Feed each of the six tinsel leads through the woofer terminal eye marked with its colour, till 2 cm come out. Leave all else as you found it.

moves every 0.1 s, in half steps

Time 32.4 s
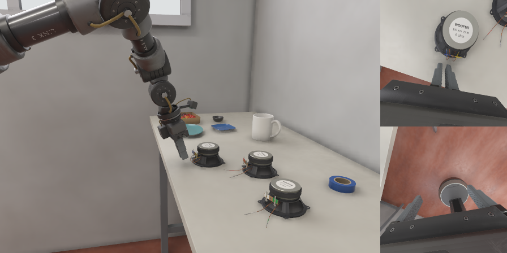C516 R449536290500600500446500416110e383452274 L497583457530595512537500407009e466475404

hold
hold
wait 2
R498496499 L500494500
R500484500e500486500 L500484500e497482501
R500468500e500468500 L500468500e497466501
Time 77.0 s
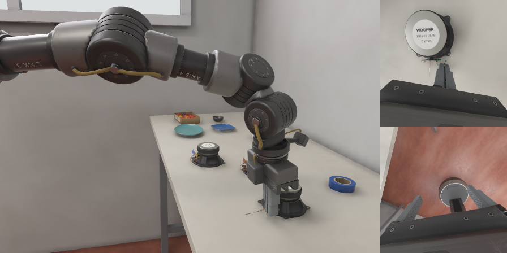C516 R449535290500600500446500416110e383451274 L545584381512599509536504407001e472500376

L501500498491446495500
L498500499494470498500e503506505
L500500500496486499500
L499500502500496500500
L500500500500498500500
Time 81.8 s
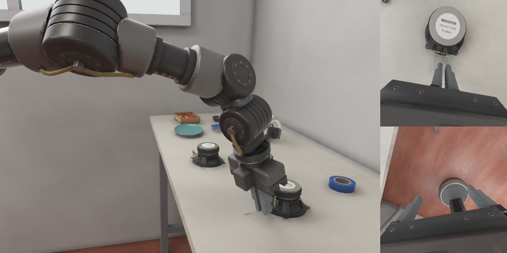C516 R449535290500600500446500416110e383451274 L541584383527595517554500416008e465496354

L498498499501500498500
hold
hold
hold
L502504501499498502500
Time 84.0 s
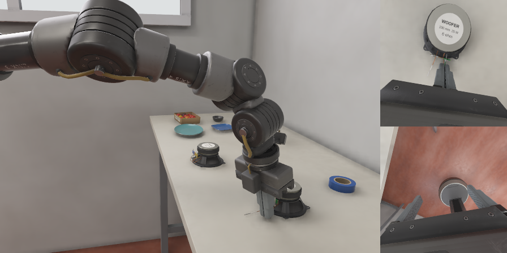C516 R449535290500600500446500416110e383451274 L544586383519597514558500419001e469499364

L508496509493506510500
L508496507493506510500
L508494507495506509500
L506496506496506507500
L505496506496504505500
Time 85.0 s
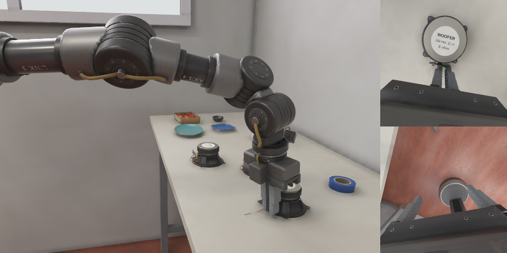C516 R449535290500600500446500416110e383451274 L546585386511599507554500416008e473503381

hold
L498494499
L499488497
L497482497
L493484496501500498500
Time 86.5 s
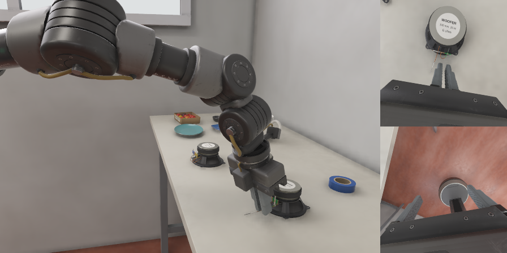C516 R449535290500600500446500416110e383451274 L541583383527594518554500416008e465496353

L500500500
L501502504499508502500
L503502511499522502500
L505504516497534503500
L507504519496538505500
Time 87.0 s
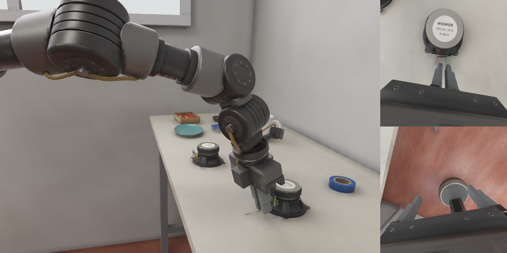C516 R449535290500600500446500416110e383451274 L542584385528595513541500409008e466497355

L505508516496532505500
L503510509496518505500
L503512503498506506500
L502512501
L500508500499500504500
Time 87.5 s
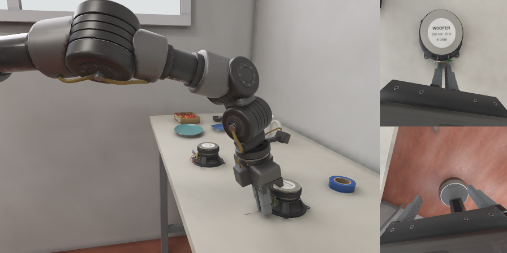C516 R449535290500600500446500416110e383451274 L543587386525596509530500405008e469499362

L500504500
hold
hold
L498500499500500500497
hold
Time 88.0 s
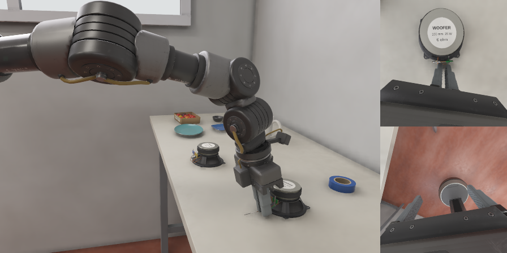C516 R449535290500600500446500416110e383451274 L543587386524597508530500405002e469500363

hold
L500498500
hold
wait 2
L503498499500494500500
L505498497499486502500
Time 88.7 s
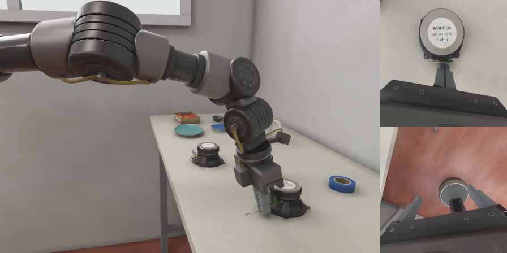C516 R449535290500600500446500416110e383451274 L543587386524597508532500405001e469500363

L506496495499480504500
L507496498497476503500
L508498496497476503500
L508498496499476504500
L505498497499480504500
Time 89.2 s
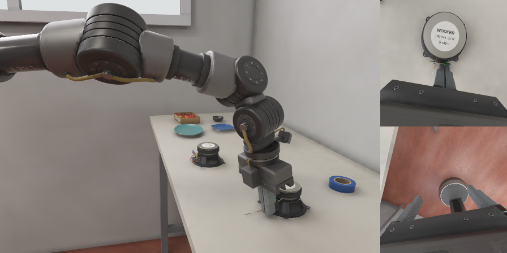C516 R449535290500600500446500416110e383451274 L545586385519598511550500413001e471500368

L505498497499486504500
L503498499499492502500
L500500500500496500508
hold
hold
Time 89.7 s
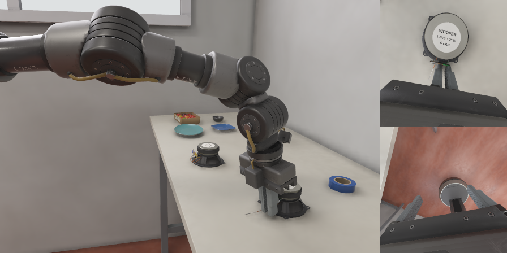C516 R449535290500600500446500416110e383451274 L545586385518598511554500416008e471501371

hold
L500498500
L500492500
L498486499
L497482497
L495484496
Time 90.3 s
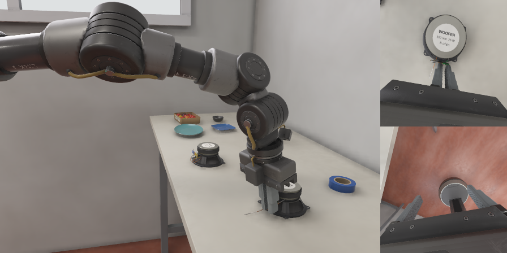C516 R449535290500600500446500416110e383451274 L545584385518598511554500416008e471499370

L490492493503500497500
L486498491507500490500
L483502488509500486500
L483500488509500486500
L487500494507500490500
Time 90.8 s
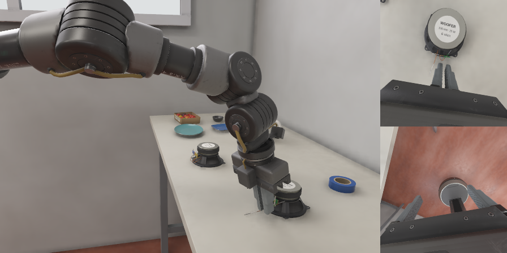C516 R449535290500600500446500416110e383451274 L542583383525596516554500416008e467497357

L492500498
hold
hold
hold
hold
hold
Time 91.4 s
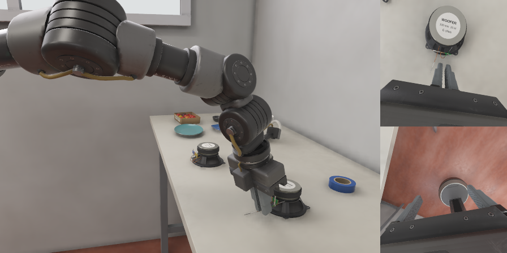C516 R449535290500600500446500416110e383451274 L541583383527595518554500416008e465497353

hold
L499500502502508501500
L497498501505518504500
L497498501508536509500
L496496501513552512500
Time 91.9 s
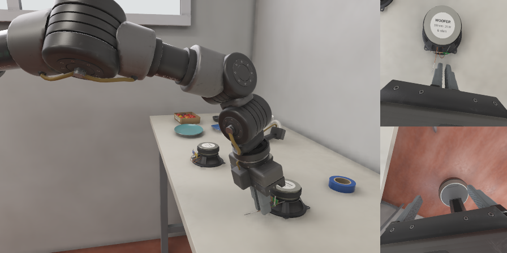C516 R449535290500600500446500416110e383451274 L541583383527595517544504410008e465497353

L494496506516568516500
L492496506517582518500
L494494506519594521500
L494494506521604521500
L492496506521612521500
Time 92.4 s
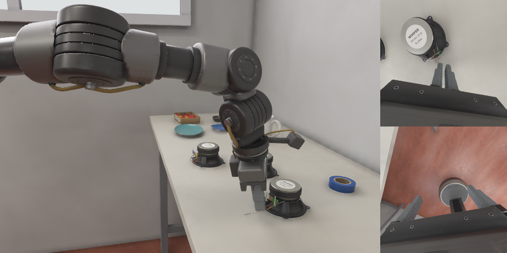C516 R449535290500600500446500416110e383451274 L539582384523596514467521408008e466501355

L491494508521616521500
L491494508521618521500e509512519
L491494508521618521500e508498521
L492496506517614518500e507486523
L492496504516612517500e506484521
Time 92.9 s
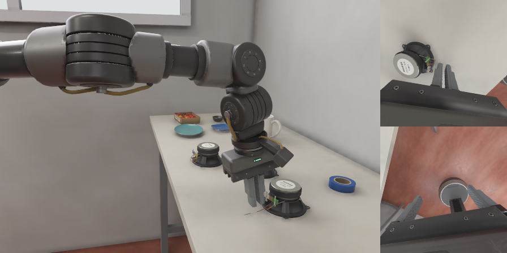C516 R449535290500600500446500416110e383451274 L538581386518598510404519479008e468503359

L494496506514604515500
L494498505513594512500e506492521
L496502505511586512500
L497504503509582511500e505496516
L496510505510582509500e505504516
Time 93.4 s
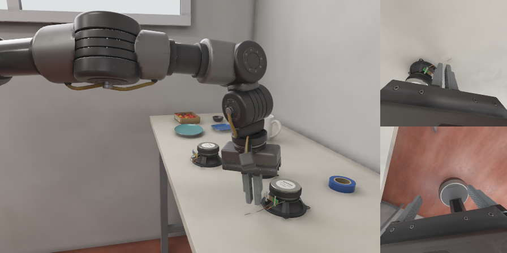C516 R449535290500600500446500416110e383451274 L537581387514599507415508552008e470502364

L497514503508582509500e505504512
L498516506508576507500e504508514
L499516504506568506500e504506514
L499514504505552506500
L499508502503534503500
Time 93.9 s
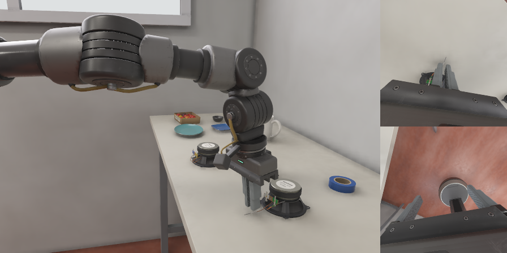C516 R449535290500600500446500416110e383451274 L536584388512599505452501588008e471503367

L497506501501518503500
L498502499502510501500
hold
hold
hold
L501502498500502500500
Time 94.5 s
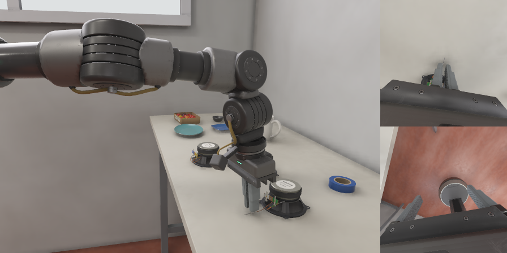C516 R449535290500600500446500416110e383451274 L536585388512599506460500592008e471504367

L501506496500504500500
L499510496500506500500
L499512496500508500500
L499512497
L500508500
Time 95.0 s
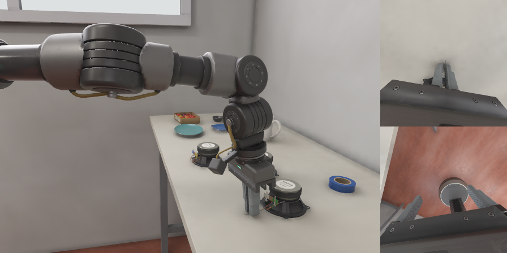C516 R449535290500600500446500416110e383451274 L536588387512599505465500594008e471506367

L500504500
hold
hold
L500502500500500500497
hold
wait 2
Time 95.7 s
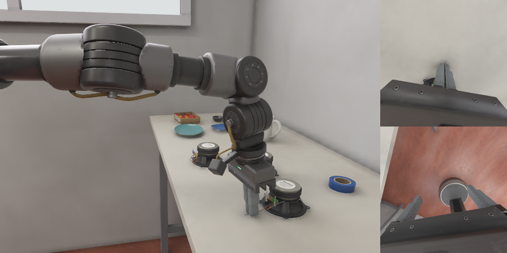C516 R449535290500600500446500416110e383451274 L536588387512599505465500594001e471506367

hold
hold
L502498501498488499500
L504494501496476499500
L506488500494460498500
L507486498494448498500
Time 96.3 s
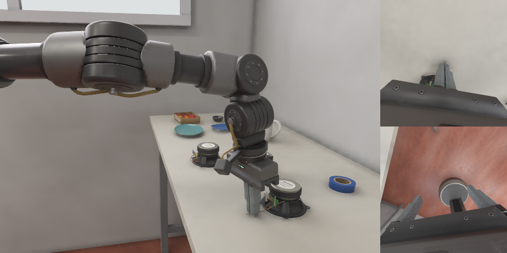C516 R449535290500600500446500416110e383451274 L537587387512599505448502586001e471505368

L507486498492438498500
L507488498490432497500
L509492499490422497500
L511492499490414497500
L509492499490406497500
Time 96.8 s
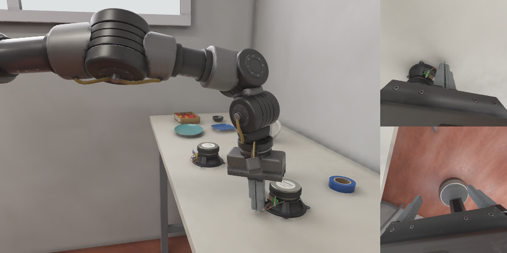C516 R449535290500600500446500416110e383451274 L539585387511599505408508539001e472501372

L507494498488402498500e502474521
L506494500488400498500
L506496502488398498500
L503496503490396497500e500490513
L503496505490390497500e502500515
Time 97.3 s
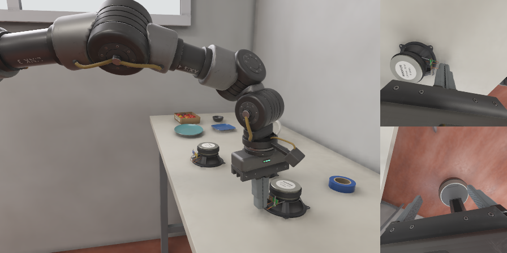C516 R449535290500600500446500416110e383451274 L540584387509600504411510456001e472496377

L501496504490386497500
L500498506490386499500e503500518
L500498508490388499500e503504516
L499500510492392500500e503508516
L498500508492398500500e503504509
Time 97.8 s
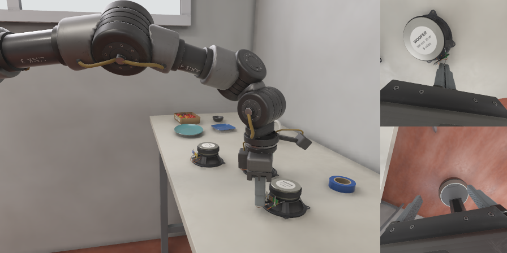C516 R449535290500600500446500416110e383451274 L541583389507600503481505402001e472497381

L494500506492402500500e502502507
L491500508494408500500e501498504
L491502508496416501500e500496500
L494500506496434501500e500494500
L494500505498452499500e499498502
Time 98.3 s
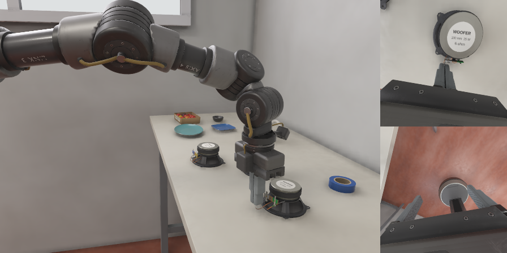C516 R449535290500600500446500416110e383451274 L539583391505600503546500411000e472496382

L497500503498472499500
L497500501500488500500
L499500502500496500500
L500500500
hold
hold
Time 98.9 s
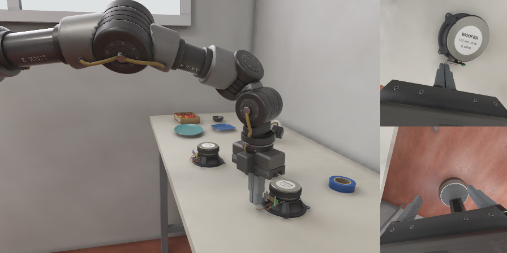C516 R449535290500600500446500416110e383451274 L539584391505600503554500416000e473496382

hold
L501498498
L503498497
L506500494
L507500492
L507500492
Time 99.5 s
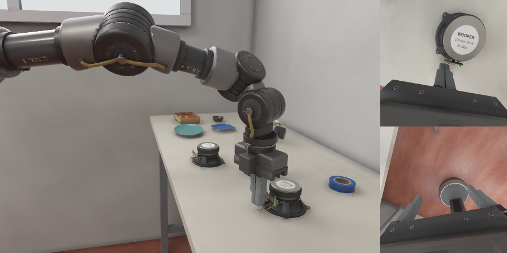C516 R449535290500600500446500416110e383451274 L540584390505600503554500416000e473497383

L506498495
hold
L503500499
hold
L502500501
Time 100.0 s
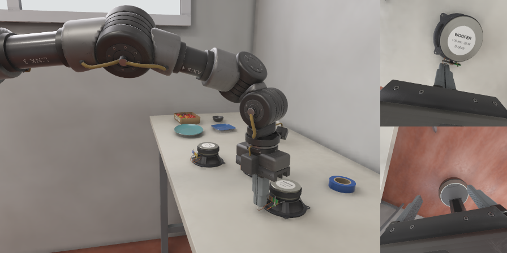C516 R449535290500600500446500416110e383451274 L541584389505600503554500416000e473498384

hold
L501498503
L503498503
L503498503503500497500
L504500501504500495500
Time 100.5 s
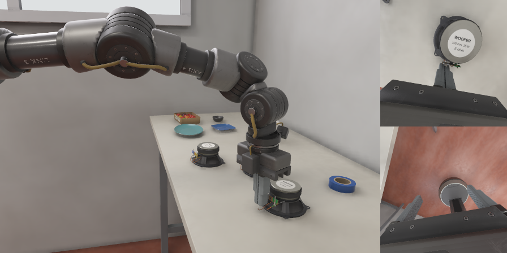C516 R449535290500600500446500416110e383451274 L541584390506600504554500416000e473499385

L504498501504500493500
L504498501504500493500
L506498502504500493500
L503498503
L503498503503500497500
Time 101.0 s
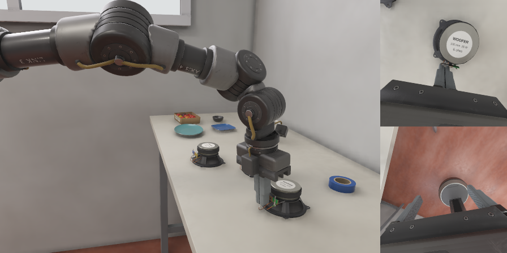C516 R449535290500600500446500416110e383451274 L542583390510599506554500416000e472497380

hold
L500500500501500498509
hold
hold
L500498500
hold
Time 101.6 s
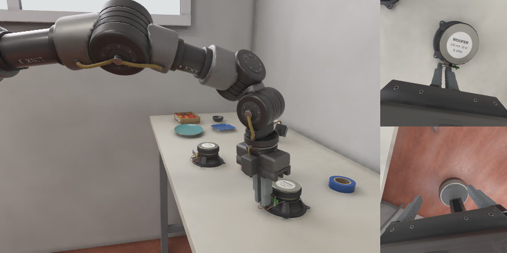C516 R449535290500600500446500416110e383451274 L543583391511599507554500416009e472497378

hold
L497496497
L495494496
L493496496
L489500495506500494500
L485504489512500483500e477490405
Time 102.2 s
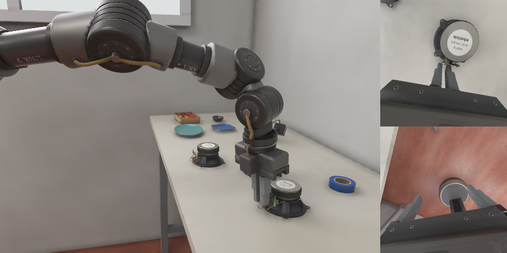C516 R449535290500600500446500416110e383451274 L542583390512599508554500416009e471495375

L481504486515500478500e468496381
L483502488516500476500e465500391
L489498495512500483500e474500429
L494500498
L497500503503500497500
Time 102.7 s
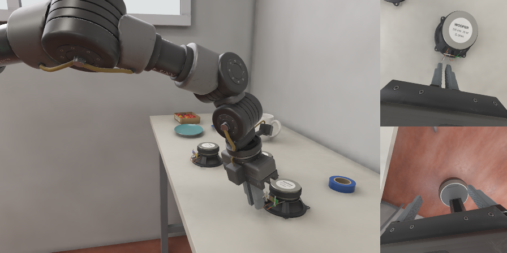C516 R449535290500600500446500416110e383451274 L538583388527595517554500416009e465494355

L500502500
hold
hold
hold
L499500502500500500491
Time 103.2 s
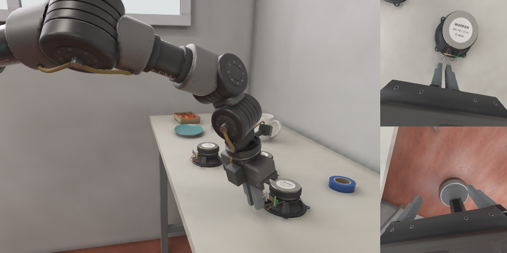C516 R449535290500600500446500416110e383451274 L538583388527595518554500416009e465494354

hold
hold
hold
L498498499500500500509
hold
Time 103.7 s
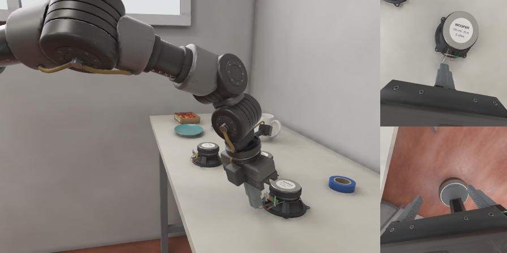C516 R449535290500600500446500416110e383451274 L538583388527595518554500416004e465494354

hold
hold
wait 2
L499502504499514502500
L500504508499530504500
L500506515496538505500
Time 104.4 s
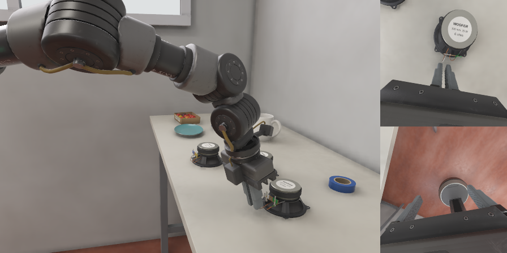C516 R449535290500600500446500416110e383451274 L538584389528595515547501412008e465495355

L500506513496538505500
L501510509496526505500
L501512504496512505500
L502512501
L502508501499500504500
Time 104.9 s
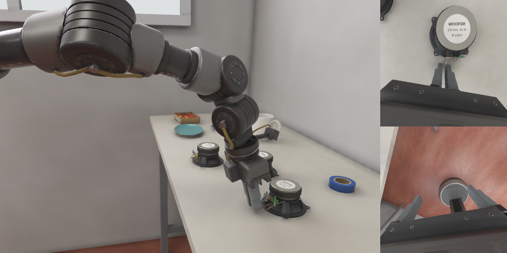C516 R449535290500600500446500416110e383451274 L539586391526596508530499405008e468496360

L501506498
hold
hold
L500498500500498500497
hold
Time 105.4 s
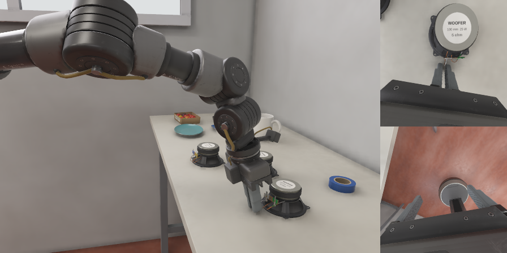C516 R449535290500600500446500416110e383451274 L539587390525597508530500405004e468497361

hold
hold
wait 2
L502498501499494504500
L506498500495488509500
L510496501491482514500
